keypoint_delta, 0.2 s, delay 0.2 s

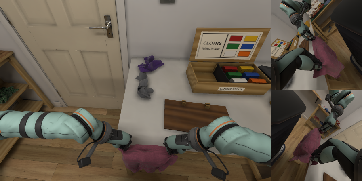R 120 479 150, 0 100 0, -95 0 31, 0, tips 12 34 105, 18 42 106, 2 40 105. L -51 480 165, 0 100 0, -98 0 -18, 0, tips 12 -37 105, 19 -45 106, 4 -36 104. Base. Head 5 38. Camera 563, -1 73 68, 100 1 0

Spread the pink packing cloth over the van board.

R504547536501500501501500501t504529485i497479489m502493496 L504547537500500501500500501t504471486i497522489m500506496 B500500500
